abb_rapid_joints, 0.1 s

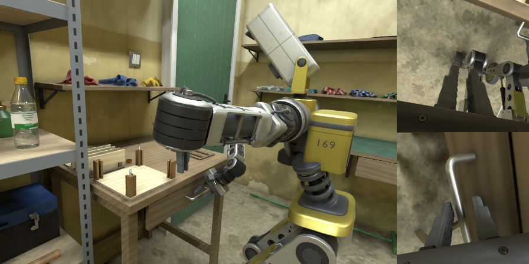R joints 75 -1 -124 108 -159 80 39, 360 71 713, 65 19 -73, 75 0 67, 27. L joints 132 82 -124 138 -79 88 60, 287 280 917, 1 -6 -100, 10 -99 6, 14. Torso joints 332. Base. Camera -130 791 1182, 57 -79 -22, -80 -59 6
T_ROB_R: MoveAbsJ [75.5,-1.3,-124.0,107.8,-158.9,79.8,39.0], vmax, fine, tool0;
T_ROB_R: g_MoveTo 26.6;
T_ROB_L: MoveAbsJ [131.7,81.6,-123.6,137.6,-78.9,88.2,60.1], vmax, fine, tool0;
T_ROB_L: g_MoveTo 13.5;
Set_torso [331.6];
Set_base [0.0,0.0,0.0];

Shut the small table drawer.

T_ROB_R: MoveAbsJ [75.4,-1.3,-124.0,108.0,-159.0,80.2,39.3], vmax, fine, tool0;
T_ROB_R: g_MoveTo 27.8;
Set_base [0.2,0.1,0.0];
